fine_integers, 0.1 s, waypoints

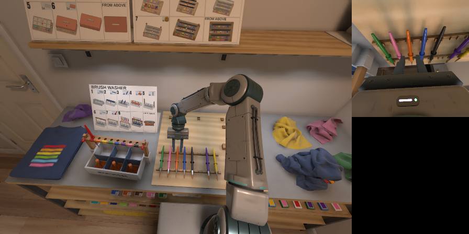R 458 166 76, -50 1 -87, -1 -100 0, 29. Base. Camera 5 154 802, 69 3 -72, 5 -100 0
45813,16617,7644,-30297,173,8135,2879,0,0,0

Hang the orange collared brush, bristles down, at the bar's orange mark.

45773,16625,7657,-30336,190,8081,2879,16,9,1
